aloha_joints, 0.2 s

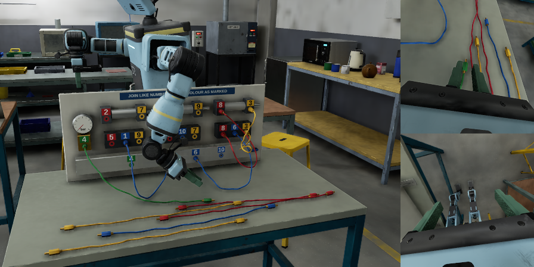R joints 97 35 -79 121 -85 100 -94, 346 -120 326, 0 0 -100, 0 -100 0, 110. L joints 11 98 -70 104 -99 75 1, -20 621 85, -76 17 -63, 22 98 0, 21. Torso joints 516. Base. Camera 395 1833 671, -31 -90 -30, -95 32 1
[0.194, 1.717, -1.217, 1.808, -1.729, 1.304, 0.013, 0.19, 1.691, 0.613, -1.372, 2.106, -1.482, 1.741, -1.643, 1.00, 0.516, 0.000, 0.000, 0.000]

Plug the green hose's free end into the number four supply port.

[0.180, 1.689, -1.229, 1.777, -1.741, 1.281, 0.013, 0.19, 1.691, 0.612, -1.372, 2.106, -1.482, 1.741, -1.642, 1.00, 0.516, 0.000, 0.000, 0.000]
